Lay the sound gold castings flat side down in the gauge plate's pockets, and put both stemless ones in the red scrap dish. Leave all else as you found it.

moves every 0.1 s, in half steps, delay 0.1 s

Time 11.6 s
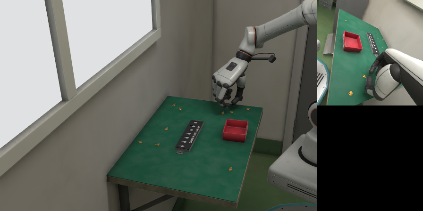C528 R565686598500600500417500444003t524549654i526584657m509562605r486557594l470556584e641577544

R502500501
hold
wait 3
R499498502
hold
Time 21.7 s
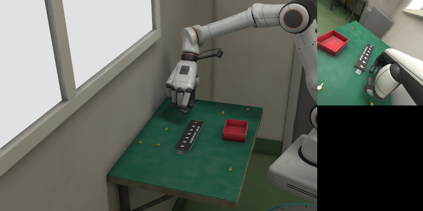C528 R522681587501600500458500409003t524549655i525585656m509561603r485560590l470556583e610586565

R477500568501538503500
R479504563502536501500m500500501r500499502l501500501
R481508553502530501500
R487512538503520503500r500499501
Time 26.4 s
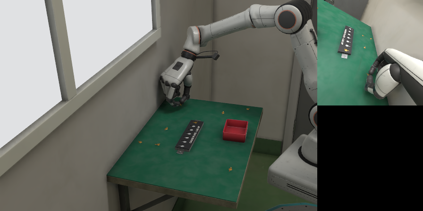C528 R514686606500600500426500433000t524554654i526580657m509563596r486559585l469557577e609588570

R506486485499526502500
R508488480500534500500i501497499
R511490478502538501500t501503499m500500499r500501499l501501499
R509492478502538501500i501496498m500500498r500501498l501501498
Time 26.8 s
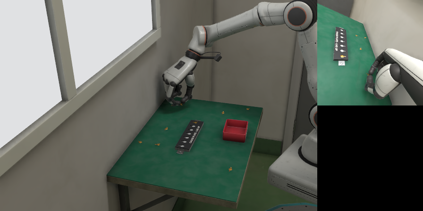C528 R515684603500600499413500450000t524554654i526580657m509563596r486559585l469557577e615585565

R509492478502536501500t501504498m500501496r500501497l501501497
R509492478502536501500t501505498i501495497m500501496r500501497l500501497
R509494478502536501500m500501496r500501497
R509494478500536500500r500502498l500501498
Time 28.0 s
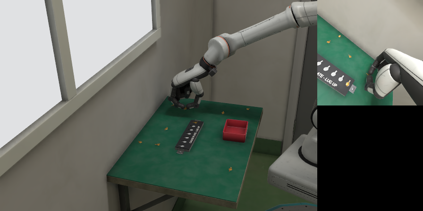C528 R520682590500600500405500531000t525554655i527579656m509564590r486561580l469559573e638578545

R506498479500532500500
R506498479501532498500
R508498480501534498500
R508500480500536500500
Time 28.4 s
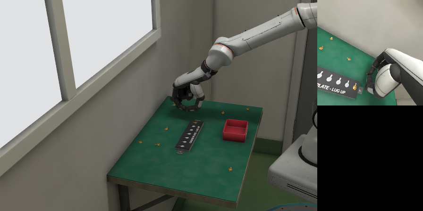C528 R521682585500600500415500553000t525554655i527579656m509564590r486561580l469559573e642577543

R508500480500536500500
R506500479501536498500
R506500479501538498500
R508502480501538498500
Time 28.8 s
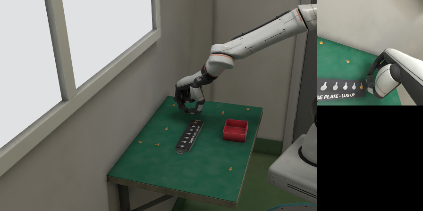C528 R523682581499600500433499574000t525554655i527579656m509564590r486561580l469559573e643577542

R508502480501538498500
R508502480499536497500
R508502480499536497500
R508504480499538497500
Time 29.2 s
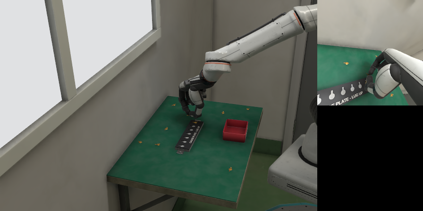C528 R524682576499600500456499590000t525554655i527579656m509564590r486561580l469559573e639578543

R508504480499538497500
R508504480499538497500
R508506480499536497500
R508508480498536499500
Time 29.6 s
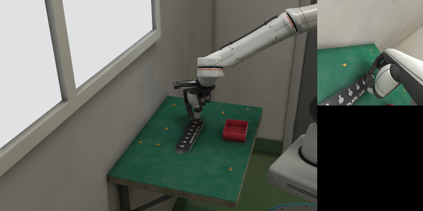C528 R525682572499600501484499599000t525554655i527579656m509564590r486561580l469559573e632578543

R508508480498536499500
R509508482499532497500
R509508484499526497500
R506510490499518497500
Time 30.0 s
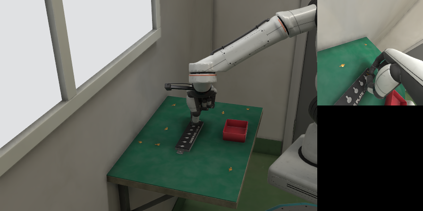C528 R527684567499600501509499600000t525554655i527579656m509564590r486561580l469559573e624579541

R504508495498510499500
R503504499498504499500i500496498m500500499r499500499
R502500501t501504498
Rt501503499i500498499m500500501r500499501l501500501
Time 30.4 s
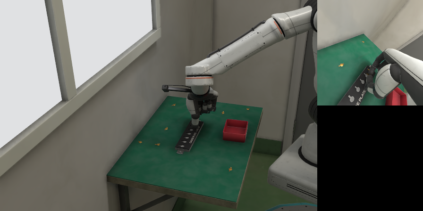C528 R527686566500600500516500599000t525554655i526579656m509564589r486561580l469559572e621580541

Rm500499504r500499503l501499503
R501502503m500499505r500498504
R499508504m500499504r500499503l501499503
R498514506
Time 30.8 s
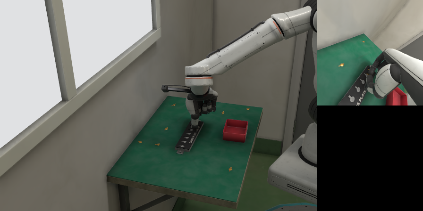C528 R527686566500600500516500599000t525554655i526579657m509563593r486559583l469558575e621580541

R500510504
R501506503m500500502r500499501l501499501
hold
hold
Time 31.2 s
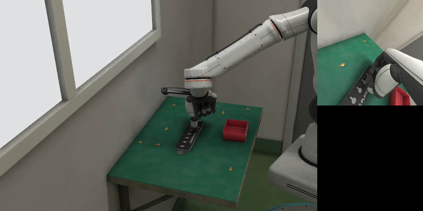C528 R527689567500600500516500599000t525554655i526579657m509562595r486559585l469557577e619580541

Rt500502499
Rt500501500i500499500
Rt500499500i500501500
hold
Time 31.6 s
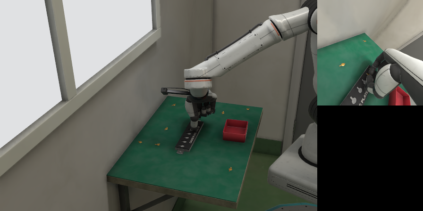C528 R527688567500600500516500599000t525554655i526579657m509562596r486558585l470557577e619580541

Rt500498500i500502500
Rt500497500i499503500m500500499
Rt500496500i499504500
hold
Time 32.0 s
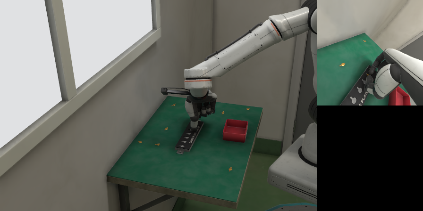C528 R527688567500600500516500599000t525552655i526582656m509562596r486558585l470557577e619580541

Ri500502500
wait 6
R504498501
hold
Rt500499500m500500502r500500502l500500501
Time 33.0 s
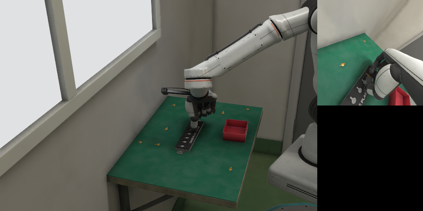C528 R527688567500600500516500599003t525549655i526584656m509562595r486558585l470557577e619580541

Rm500499506r500498504l501499503
Rm499499508r500499506l501498504
R501492503m499500507r500499506l501498504
R501484503m500500503r500500503l500500502
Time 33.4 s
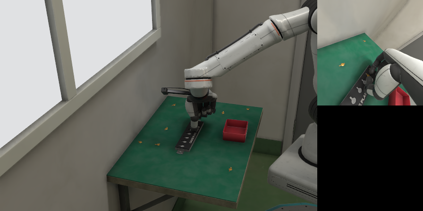C528 R527688567500600500516500599003t525549655i526585656m509561602r486557590l470555581e619580541

R498476516499494502500m500501502r500500503l500500502
R492476536501486503500m500500502l500500502
R485480559500478504500l501500502
R480484576500470506500m500500501
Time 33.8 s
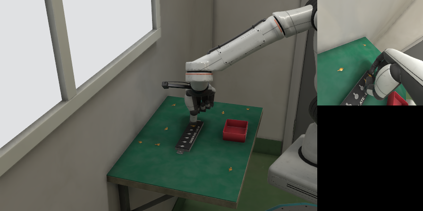C528 R525684572499600500508500600004t525548655i526585656m509561605r486557593l469555583e622580542

R479490584501466509500
R480494587500466511500
R478496586500466511500
R480496587500466511500
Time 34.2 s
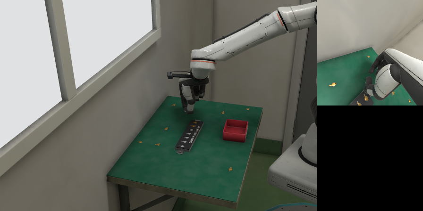C528 R520682590494600498483501599004t525548655i526585656m509561605r486557594l470555584e627579545

R480500587500466511500
R478504586500468511500
R481508581499470508500
R484510571499474508500
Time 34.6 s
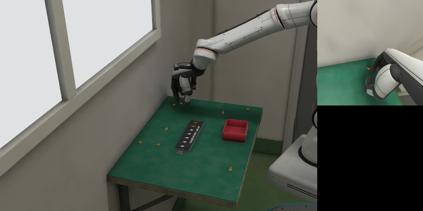C528 R514683608490599494459502591004t525548655i526585656m509561605r486557594l470555584e627579548

R487510553501482509500
R493512534501488507500
R498510516
hold
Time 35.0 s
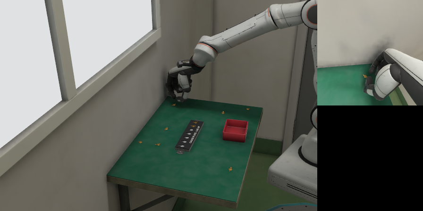C528 R512686618488599491447501585004t525548655i526585656m509561605r486557594l470555584e623580553

hold
hold
hold
hold
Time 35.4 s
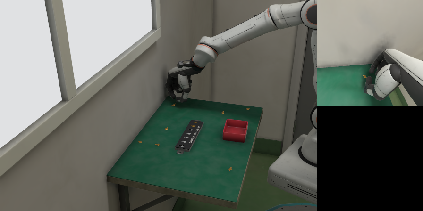C528 R512686619487599492447500585004t525548655i526585656m509561605r486557594l470555584e623580553

R503498499
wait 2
R495506496
R490516492500498500500
R490520492
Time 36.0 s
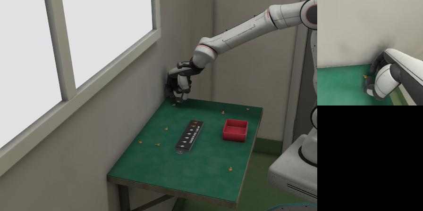C528 R511687618487599492447500585004t525548655i526585656m509561605r486557594l470555584e623580553

R495518496
R499516497
R503512499
hold
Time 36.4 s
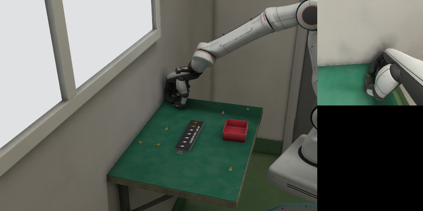C528 R509692617487599492447500584003t525549655i526585656m509561605r486557594l470555584e620581554

R502502501
Rt499500500
hold
Rt499502500i500497500
Rt499504500i500495500
Rt500504500
Rt500504500i500495500
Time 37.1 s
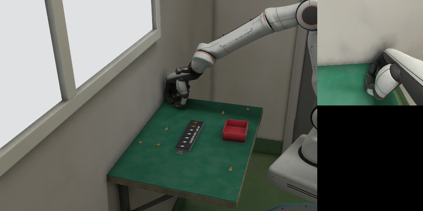C528 R509692617487599492446500584000t524551654i526582656m509561605r486557594l470555584e620581554

Ri500495500
Rt500503500
Rt500499500i500499500
Rt500501499i500498499m500501499r500500499l500501499
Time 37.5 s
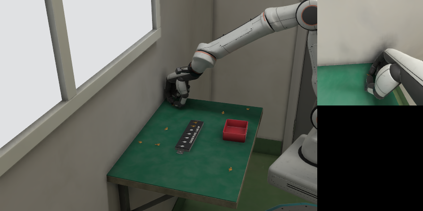C528 R509692617487599492446500584000t524553655i526579657m509561605r486557594l470555584e620581554

Rt501503498i501496497m500500495r500500496l501501497
Rt501504498l501501496
R503500499t501505498i501495498m500500495r500500496l501501496
R502492501m500500495r500500496l501501496
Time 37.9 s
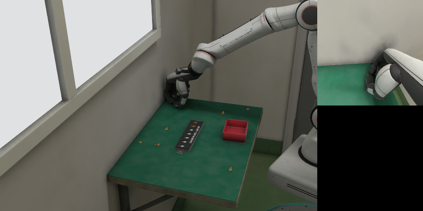C528 R509692617487599492446500584000t524553654i526579656m509562601r486557590l470556581e620581554

R502484501r500500496
R502480501m500500496r500501496l500501497
R503480499t500503499i500496498m500500496r500501496l500500497
R502480501t500502499i500498498m500501496l500501497
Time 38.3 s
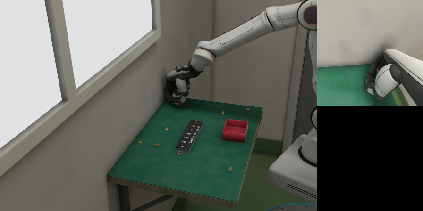C528 R509689617487599492447500585000t525553654i526579657m509562595r486557585l470557577e621581554

R502480501i500498499m500501499r499502498l500500499
R502486501m500501501r499501500l500500501
Rm500500503r499501501l500500502
hold
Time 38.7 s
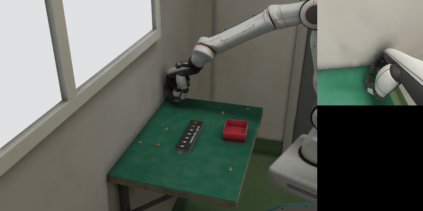C528 R509686617487599492447500585000t524553654i526579657m509563594r486559583l469558575e622580553

hold
R507490481500506500500
R512482460500514500500
R519480432500524500500i500497498r500500501l501499501
